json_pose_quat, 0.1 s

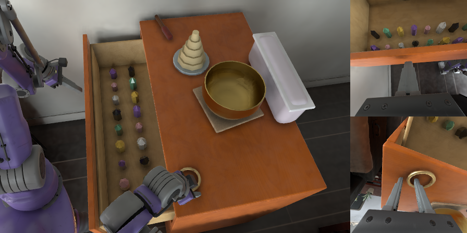R 390 74 255, 45 12 -89, -26 96 0, 31. L 37 550 191, 50 0 -87, 0 -100 0, 0. Camera 250 -98 1041, 15 47 -87, 98 -19 6
{"right": {"position": [0.390, 0.074, 0.255], "rotation": [0.238, -0.129, 0.962, 0.032], "gripper": 0.031}, "left": {"position": [0.037, 0.550, 0.191], "rotation": [0.001, -0.966, -0.002, -0.258], "gripper": 0.000}}

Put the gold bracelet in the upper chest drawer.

{"right": {"position": [0.392, 0.075, 0.252], "rotation": [0.238, -0.128, 0.962, 0.031], "gripper": 0.000}, "left": {"position": [0.038, 0.550, 0.191], "gripper": 0.001}}
